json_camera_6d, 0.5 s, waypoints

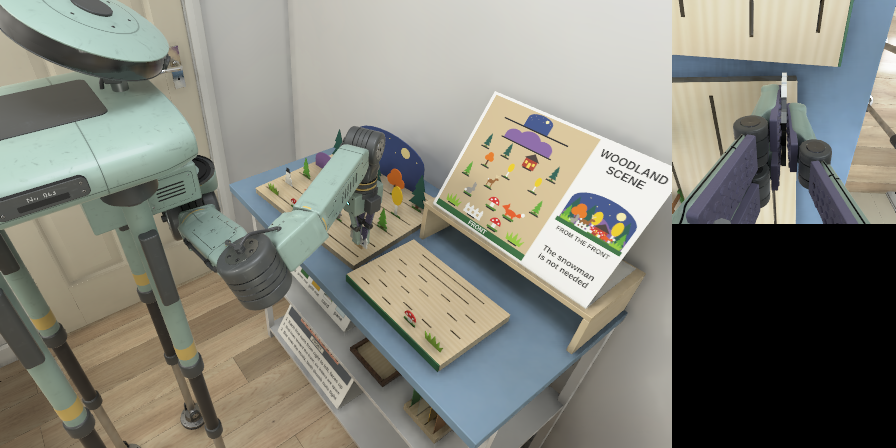R 55 29 1094, -1 77 64, -77 40 -50, 2. Base. Camera 824, 1 -77 -63
{"arm": {"position": [0.055, 0.029, 1.094], "rotation": [0.640, 0.498, -0.585, -0.768, 0.403, -0.497], "gripper": 0.002}, "base": [0.000, 0.000, 0.000]}

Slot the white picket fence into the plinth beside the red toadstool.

{"arm": {"position": [0.105, 0.107, 1.024], "rotation": [0.591, 0.517, -0.620, -0.807, 0.367, -0.463], "gripper": 0.000}, "base": [0.000, 0.000, 0.000]}
